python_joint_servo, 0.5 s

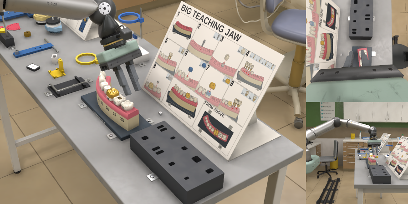R joints -47 62 -66 78 26 62 -106, 657 19 124, 8 -51 -86, -99 -12 -2, 22. Torso joints 536. Camera 112 -910 809, 46 69 -56, 83 -55 0
arm.servo_j([-0.823, 1.088, -1.152, 1.369, 0.458, 1.085, -1.843])
arm.gripper.move(0.022)
torso.move(0.536)

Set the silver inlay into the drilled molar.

arm.servo_j([-0.553, 1.047, -0.957, 1.187, 0.653, 1.193, -1.889])
